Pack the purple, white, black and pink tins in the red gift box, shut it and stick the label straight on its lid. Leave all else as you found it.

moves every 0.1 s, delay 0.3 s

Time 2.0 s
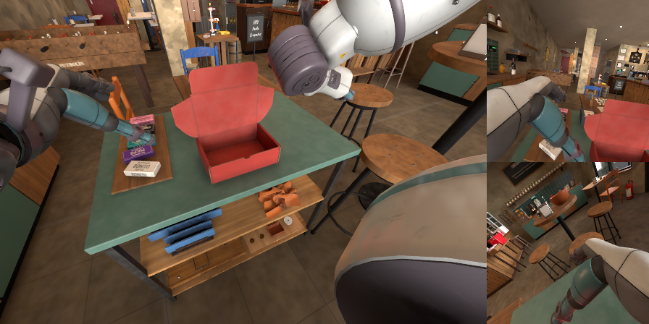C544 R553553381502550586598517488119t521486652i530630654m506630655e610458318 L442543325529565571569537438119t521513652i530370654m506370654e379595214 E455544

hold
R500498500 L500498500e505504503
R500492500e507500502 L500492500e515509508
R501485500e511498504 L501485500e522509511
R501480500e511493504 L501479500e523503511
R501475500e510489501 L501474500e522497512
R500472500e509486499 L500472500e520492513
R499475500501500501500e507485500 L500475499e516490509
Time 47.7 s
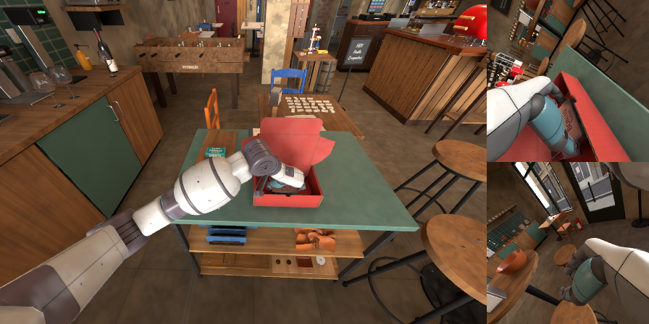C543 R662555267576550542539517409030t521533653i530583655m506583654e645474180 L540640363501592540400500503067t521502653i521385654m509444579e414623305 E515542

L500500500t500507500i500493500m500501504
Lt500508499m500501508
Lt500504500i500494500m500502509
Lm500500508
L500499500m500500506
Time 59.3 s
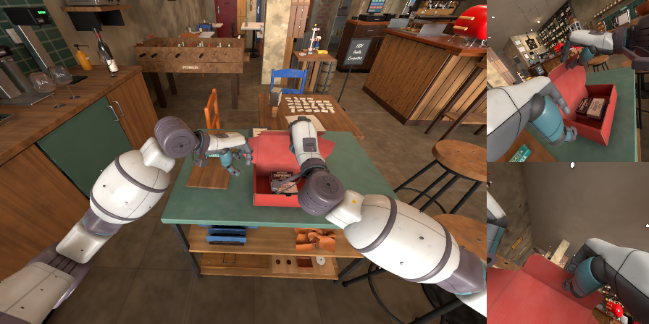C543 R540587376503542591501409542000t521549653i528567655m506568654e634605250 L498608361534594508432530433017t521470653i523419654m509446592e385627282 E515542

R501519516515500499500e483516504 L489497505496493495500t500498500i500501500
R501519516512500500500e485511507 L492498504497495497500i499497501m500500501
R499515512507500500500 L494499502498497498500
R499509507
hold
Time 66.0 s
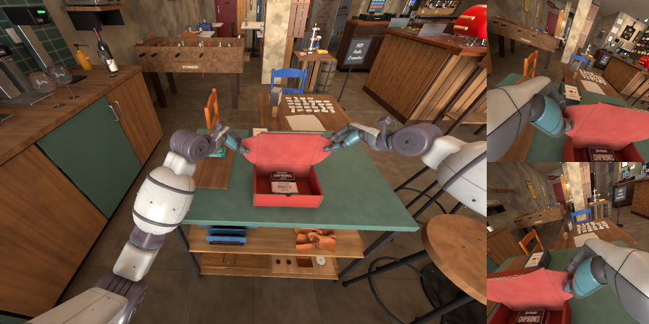C543 R579608385432571518525500597000t521547653i530564655m506569654e654570244 L501612388575564515520500402000t522454653i525435655m509446590e417646274 E515542

R495501490500518500500 L504501489500481500500m500500496e517507489
R493501490500519500500 L506501489500481500500e511503495
R492501490500519500500 L507501490500481500500m500500496e510501499
R491501491500519500500 L509501489500481501500e511500502
R489501491500519500500t504511497m500493497 L510501489500481501500t503489497m500499497e512499505
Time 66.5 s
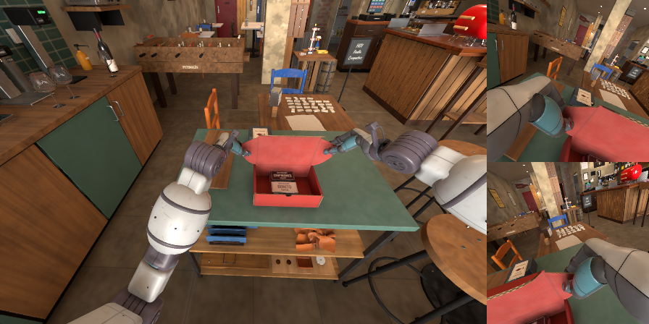C543 R578608381441571539555500584000t520547653i530563655m506571655e655573238 L501612384566564539550500414000t521453653i526436655m509446584e429652266 E515542

R486501491500518500500 L512501490501482500500e513498508
R483502491500517500500 L515501490501483500500e514498511
R481502491501516500500 L517502490501484500500e513496514
R479503493501513500500 L520503491502487500500e511494516
R478503495501509500500m501498500 L521503494503490500500e511495513
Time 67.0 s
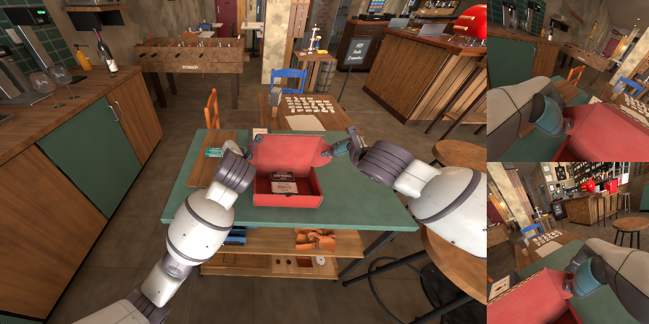C543 R576608377456570556578499562000t520548653i530565655m505569654e651582240 L503612380551563558574500433000t521453653i526435655m509445580e434652267 E515542

R478503498501506500500m500501500 L521503497503494500500e514498507
R481504500501503500500t500510497i500486495m500501500 L517503500502497500500e513499503
R486504501
Rt497507498m500499500 L506504501
Lt497488496m500499499
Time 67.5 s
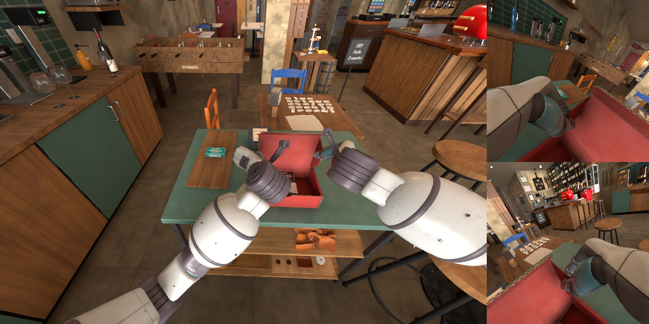C543 R568608374471568568591497542000t525549653i530573657m506566653e644590249 L512612377537559572588503453000t524454653i525432656m509445580e440650273 E515542

L505503501
hold
R493504501t496508497i499480493 L505504501501502500500
R492506498501497501500 L504506498504502500500
R492508494504497500500 L504508495507503499500
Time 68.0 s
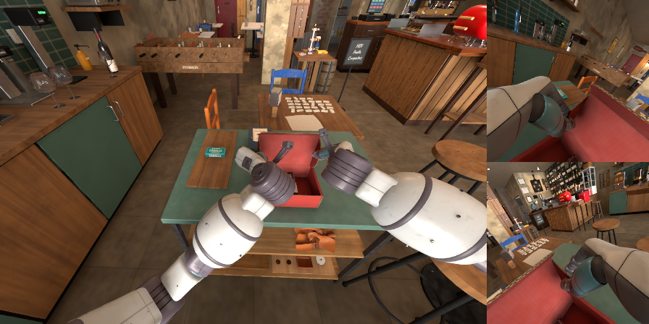C543 R567608374472567568592497540001t525549653i531575658m506566653e642591251 L513612377535559573589504454000t524454653i525432656m509444579e442650273 E515542

R492511490507497500500 L504511492511503499500
R493514488508496500500 L504514490515502499500e474506480
R493515488509496500500t496507498 L504515490517502499500
R493516489510497500500 L504516491518502500500
R494518490510497500500 L503517492518502500500t496489496i503517494
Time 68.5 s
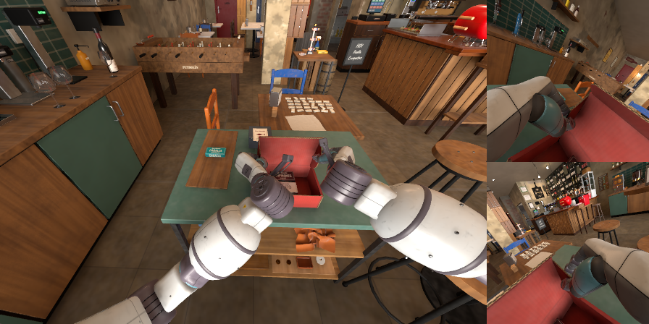C543 R567610371473561574592493540001t524549653i531575657m506566653e643594247 L513614374535548580589510455000t524454653i525432656m509444579e437652268 E515542

R495519491509497500500t500511496i498480494e502510482 L502518493517503500500e474500487
R497519492508496499500 L500518494517503500500e474498491
R499518494507496499500t500506498i499488497 L498516495516503500500e476497494
R502516496506496499500t500501500i501498499 L496514497512503500500
R503512498503497499500t500499501i501501500m500501500 L497510499508503501500
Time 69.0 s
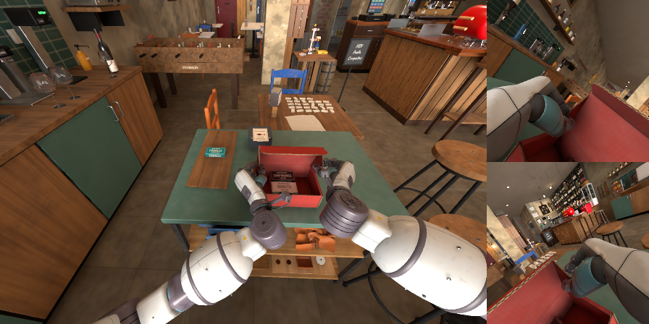C543 R567615365472546584591485538001t522549653i530575658m506566653e644600237 L512619369536520591589524460000t524453653i525431656m509444579e425654258 E515542

Rt500499500i500502500 L498506500
Rt500498500m500501500
R500503502500499500500i500501500m500502500
R500502501t500495500i500504499m500505500 Lt495489497
Rt499492500i500511499m500509500
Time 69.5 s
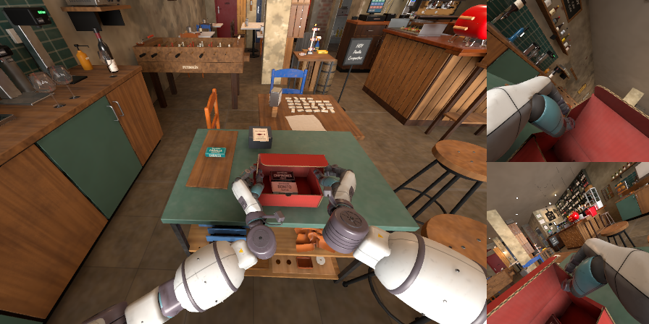C543 R568619363470539587590481540004t523548653i531576658m506567653e645602230 L510623367538506592587530462000t524454653i526433656m509444579e416653256 E515542

Rt499490500i499507498m500511501
R501500498t499499500i499495498m500501501
R503500489t500499500i499494499m500501501
R507500480499500500500t500497500i500498499m500503500
R511495474498498498500t500492500i500505500m500508500e516482478
